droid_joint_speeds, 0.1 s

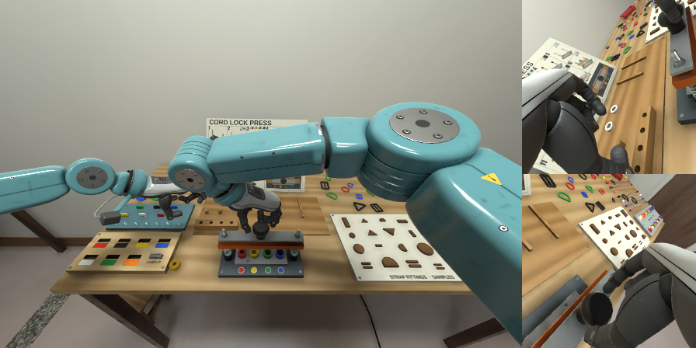R joints 117 -7 -101 82 97 -115 165, 465 -1 157, 1 0 -100, 17 -99 0, 30, tips 13 15 124, 18 76 125, 6 45 64. L joints 115 63 -110 109 111 -31 -23, 538 193 136, 12 -20 -97, -54 81 -23, 29, tips 16 -17 107, 16 -77 108, 6 -44 74. Torso joints 208. Base. Head 0 35. Camera 199 0 497, 81 0 -58, 0 -100 0

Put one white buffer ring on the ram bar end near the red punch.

[0.23, 0.04, 0.03, 0.05, 0.09, 0.00, -0.22, 0.65, 0.000, 0.000, 0.000, -0.006, -0.011, 0.000, 0.000, 0.000, 0.016, -0.13, -0.83, -0.22, -0.70, -0.33, 0.22, 0.64, 0.74, 0.000, 0.000, 0.000, 0.000, 0.000, 0.000, 0.000, 0.000, 0.000, 0.006, 0.000, 0.000, 0.00, 0.00, 0.00]
